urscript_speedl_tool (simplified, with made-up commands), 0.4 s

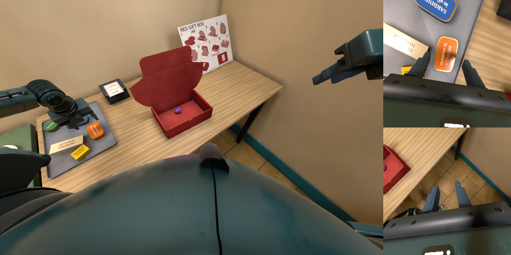R 335 185 280, 6 88 47, 100 -8 3, 33. L -461 439 342, -22 95 24, 75 0 66, 69. Base. Head 7 55. Camera 533, 0 81 58, 100 0 0

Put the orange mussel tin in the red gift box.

right: speedl(in_tool([0.000, 0.000, 0.000, 0.00, 0.00, 0.00]), a=5)
right: rq_move(177)
left: speedl(in_tool([-0.030, -0.001, 0.138, 0.00, 0.00, -0.01]), a=5)
left: rq_move(94)
set_base([0.000, 0.000, 0.000])
set_head([0.00, 0.00])
